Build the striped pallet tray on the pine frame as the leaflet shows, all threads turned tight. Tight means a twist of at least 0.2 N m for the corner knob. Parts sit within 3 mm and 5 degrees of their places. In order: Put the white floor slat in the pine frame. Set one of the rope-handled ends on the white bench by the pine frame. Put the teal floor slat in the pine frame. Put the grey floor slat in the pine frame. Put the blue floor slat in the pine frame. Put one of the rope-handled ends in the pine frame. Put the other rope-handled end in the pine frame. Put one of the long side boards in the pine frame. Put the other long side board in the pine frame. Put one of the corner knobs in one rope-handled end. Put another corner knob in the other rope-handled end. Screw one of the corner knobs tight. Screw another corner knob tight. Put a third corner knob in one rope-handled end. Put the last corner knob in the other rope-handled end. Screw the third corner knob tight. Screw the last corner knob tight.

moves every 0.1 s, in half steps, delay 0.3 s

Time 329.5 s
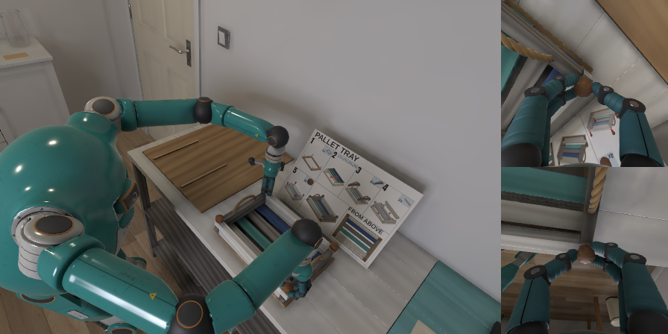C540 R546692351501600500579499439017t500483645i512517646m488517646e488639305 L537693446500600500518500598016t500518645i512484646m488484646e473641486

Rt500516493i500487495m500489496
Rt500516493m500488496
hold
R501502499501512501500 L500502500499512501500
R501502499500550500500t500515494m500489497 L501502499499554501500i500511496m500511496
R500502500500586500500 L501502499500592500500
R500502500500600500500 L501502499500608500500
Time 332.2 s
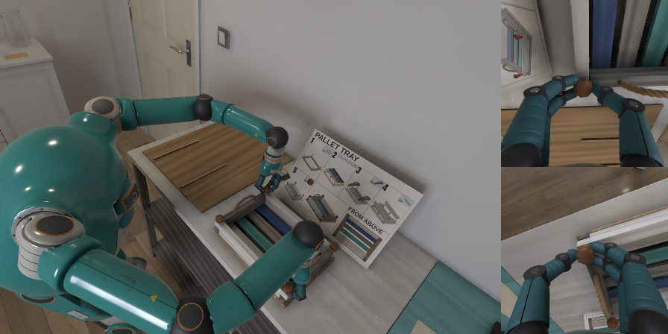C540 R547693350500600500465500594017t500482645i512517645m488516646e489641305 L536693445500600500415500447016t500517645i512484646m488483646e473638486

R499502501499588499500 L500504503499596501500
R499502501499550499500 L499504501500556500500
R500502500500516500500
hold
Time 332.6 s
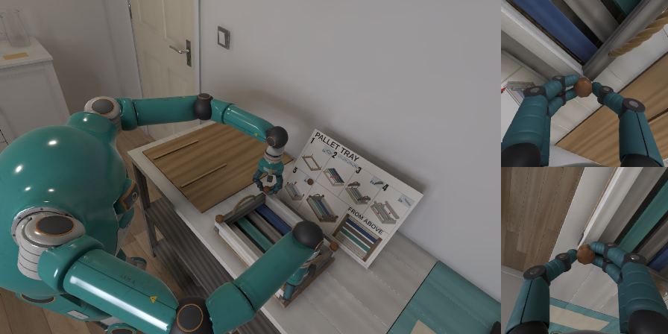C540 R546693350500600500539500592017t500483645i512517645m488516646e488641305 L536693446500600500403500526016t500517645i512484646m488483646e473638486

hold
L500500500500500500500
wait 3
R500502500500496500500t500511496i500492498m500493498 L500502500500498500500t500490496i500508497m500508497
R499502501500494500500t500504498i500497499m500498499 L499504501500494503500t500497499i500503499m500503499
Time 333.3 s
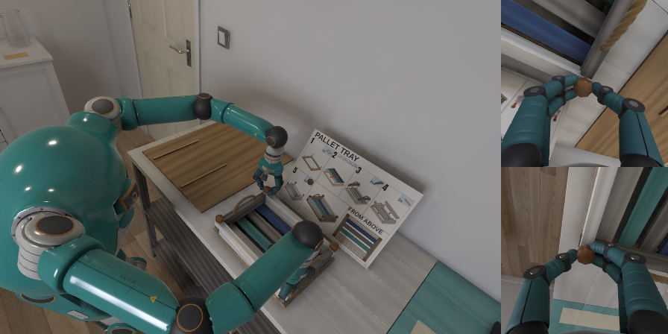C540 R546693350500600500552500586017t500483645i512517646m488516646e488641305 L536693446501600500409501540016t500517645i512484646m488483646e473637487

R499502501500488500500t500499500i500501500m500501500 L499504501500488503500t500501500i500499500m500499500
R500502500500474500500t500498500i500502500m500502500 L500504500500476500500t500502500i500498500m500498500
R500502500500442500500t500497500i500503500m500503500 L500502500500444500500t500503500i500497500m500497500
R500500500500410500500t500496500i500504500m500504500 L499500499500412500500t500504500i500496500m500496500
R503498500499396501500t500494500i500505500m500507500 L499500499501398499500t500507500i500494500m500495500
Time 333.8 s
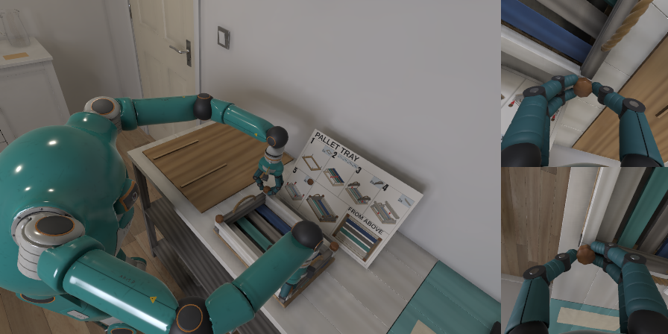C540 R546693350500600500548500588019t500482645i512518646m488518646e488641305 L536693446500600500407500536018t500518645i512483646m488482646e473638486

R503498500500394503500 L500500500501396499500i500494500
R501500501500394503500i500503501m500503500 L501500499500396500500i500496500
R501500501500394500500i500502501 L501500499500394500500i500499500
R501500501500394500500 L501500499500396500500
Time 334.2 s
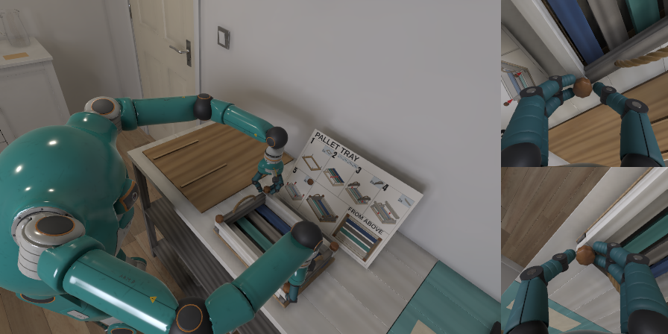C540 R546693350500600500490500600027t500477645i512521646m488522647e488641305 L536693445500600500402500479027t500522645i512478646m488478646e473638487

R503500500501394501500 L501500499500396500500
R501500501500394503500 L501500499500394500500m500499500
R501500501499394501500 L501500499503396500500
R500500500500394500500 L501500499503396500500
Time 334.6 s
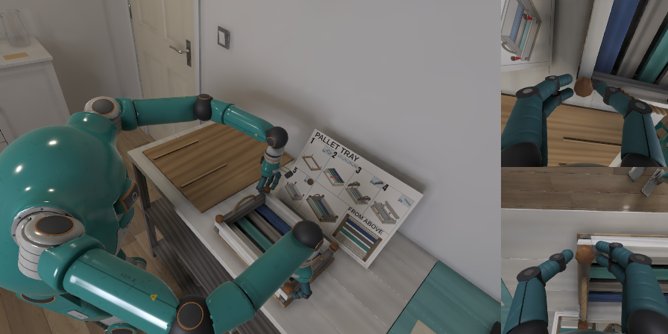C540 R547693351500600500421500562033t500474645i512525647m488525647e488640305 L536693445500600500447500415033t500526645i512475646m488476646e473638486

R499500501501394501500 L501498499500394500500
R499500501501394501500 L501498501500396500500
R500500503500394500500 L500500503500396500500
R499500501499394501500 L501500501501396499500
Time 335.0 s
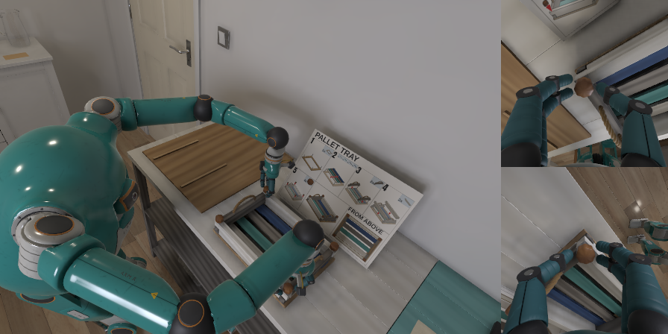C540 R547693351500600500401500485034t500474645i512525647m488525647e489640305 L537693445500600501524501403034t500526645i512475646m488475646e474638485

R499500501499394501500 L501500501501396499500
R499500501501394501500 L500500500500396500500
R499500499501394501500 L500500503500396500500
R499500499500394503500 L500500503501396501500
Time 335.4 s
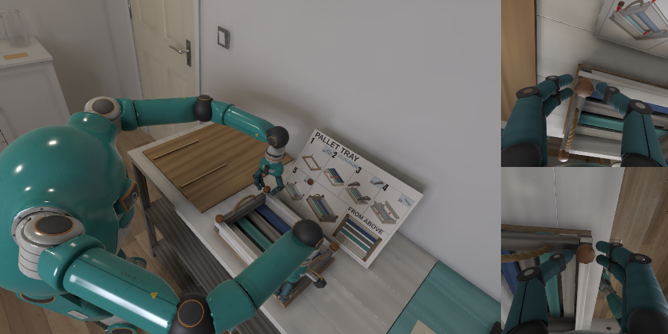C540 R547693351500600500443500418034t500474645i512525647m488525647e489639305 L537693445500600500586500449034t500526645i512475646m488475646e474639486

R497500500499394501500 L499500501501394501500
R499500501500394500500 L500500500501394499500
R499500499501394501500 L500498500501396499500
R499500499500392503500 L499498501500396500500
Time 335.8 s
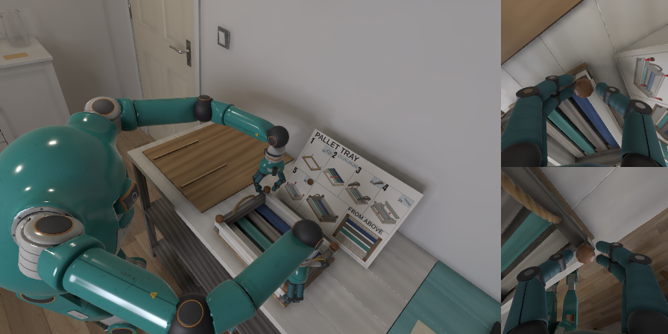C540 R546692351500600500520500402034t500474645i512525647m488525647e489639305 L537693446500600500596500526034t500526645i512475646m488475646e474639486

R500500497499394501500 L499500501500396500500
R500498500500394500500 L499500501501396499500
R500498500501394501500 L499500499500396500500
R500500497500394503500 L499500499500394500500
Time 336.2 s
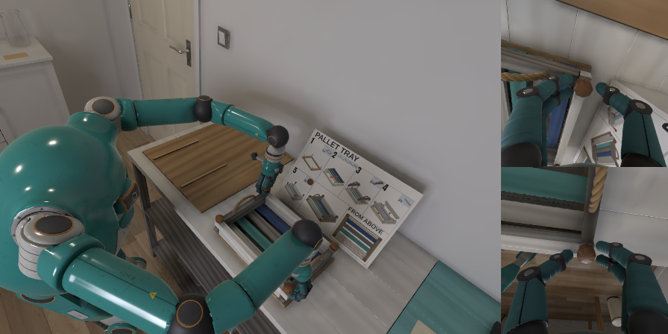C540 R546692351500600500585500447034t500474645i512525647m488525647e488638305 L537692446500600500548500588034t500526645i512475646m488475646e473640486

R500500497499402501500 L499500499500402500500
R500500500500438500500 L500500500500440500500
L499500501500480500500
hold
